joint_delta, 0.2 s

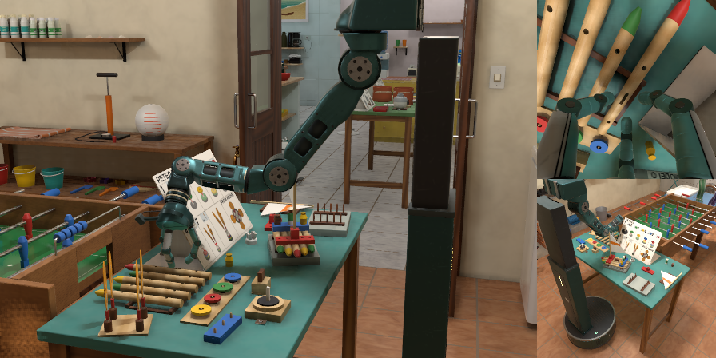R joints -10 30 68 40 -89 103, 538 153 56, 0 1 -100, 0 -100 -1, 42, tips 0 -30 152, 25 15 152, -25 15 152. Torso joints 749. Base. Camera -168 1637 668, 28 -93 -23, -96 -29 -1

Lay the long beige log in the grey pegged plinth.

R501497466500531478501t500500500i500500500m500500500 B500500500
